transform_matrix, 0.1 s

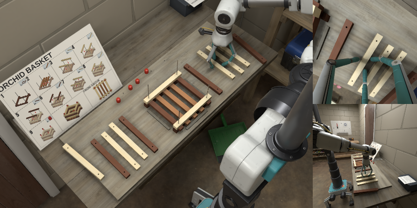R 434 -417 36, 0 0 -100, 0 -100 0, 42, tips 0 -27 200, 23 14 200, -24 14 199. Base. Camera -75 430 1264, 38 -36 -85, -70 -71 -1
matrix: 1.000 -0.004 -0.003 0.434 -0.004 -1.000 0.002 -0.417 -0.003 -0.002 -1.000 0.036; gripper: 0.042; thumb: 0.000 -0.027 0.200; index: 0.023 0.014 0.200; middle: -0.024 0.014 0.199
base: 0.000 0.000 0.000

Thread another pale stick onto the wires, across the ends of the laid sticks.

matrix: 1.000 -0.004 -0.001 0.434 -0.004 -1.000 0.001 -0.417 -0.001 -0.001 -1.000 0.033; index: 0.024 0.014 0.200
